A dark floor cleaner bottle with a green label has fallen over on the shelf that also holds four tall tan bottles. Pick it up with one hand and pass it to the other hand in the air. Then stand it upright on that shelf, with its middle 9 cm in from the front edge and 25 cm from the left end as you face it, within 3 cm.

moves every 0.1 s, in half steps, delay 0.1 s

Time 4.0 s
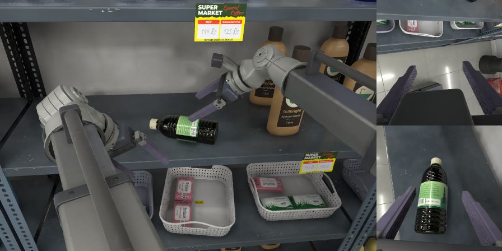C534 R504605426436568534524475594080e552561381 L478614372546582534587450502080e461561329

R502554499e495546504 L502554499e504546503
R501550497e499546503 L501550497e501546502
R501536497e504544498 L501538497e496544497
R501520497e504526500 L501520497e496526497
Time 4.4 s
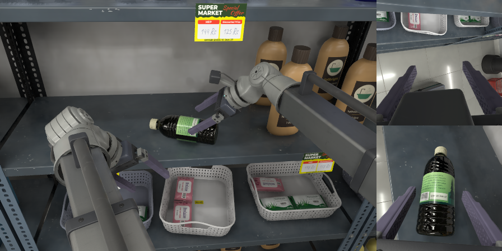C534 R504616426436569534523475594080e552571381 L478624372546582534587451502080e461571329

hold
hold
R502496499
hold
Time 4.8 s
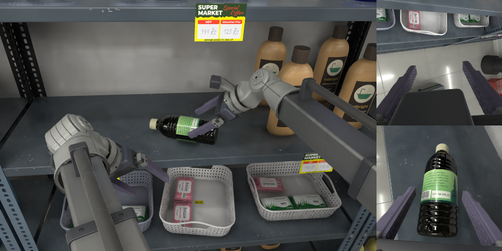C534 R504618426436568534524475594080e552574381 L478626372547582534587450502080e461574328

hold
R496506502497500495500
R490518507497502488500
R485528511495504480500
R486532513493506477500 L500498500
R485530511494506474500
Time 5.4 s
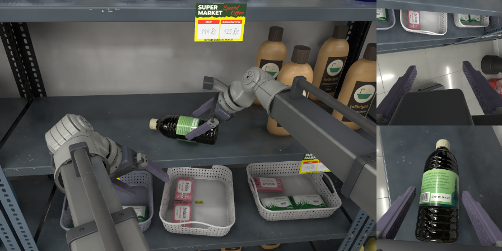C534 R502621428442574534523475594080e547574383 L478626372547582534587450502080e461574328

R487526511495506476500
R493520508495506480500
R495514504498504486500
R499506503498502492500
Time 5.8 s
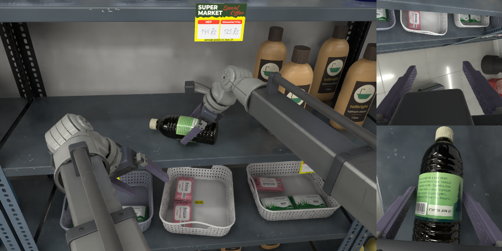C534 R499627430456584533523476594080e537574387 L478626372547582534587450502080e461574329

hold
hold
R503498496500500500493
hold
hold
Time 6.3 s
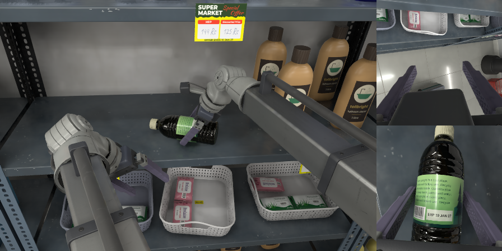C534 R499628431460586532523475594080e534574387 L478626372547582534587450502080e461574329

R500496500
R500496500500500500493
R502496499500500500493
hold
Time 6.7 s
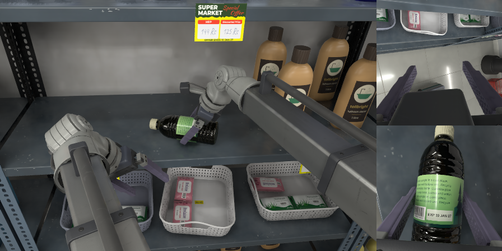C534 R499628431460586532523475594071e534574387 L478626372547582534587450502080e461574329

R501498497500500500493
hold
hold
R502498499500500500493
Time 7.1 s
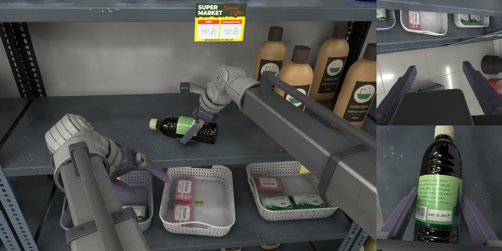C534 R499628431460586532523475594066e534574387 L478626372547582534587450502080e461574329

R502498499500500500493
hold
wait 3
R503498496
hold
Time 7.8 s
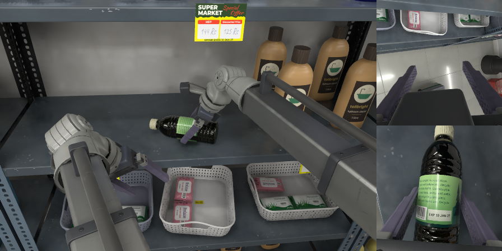C534 R499628431460586532523475594065e534574387 L478626372547582534587450502080e461574329

hold
R503492496 L504492498
R503480496e500482500 L504480498e500482500
R502464499e500466500 L501464497e500466500
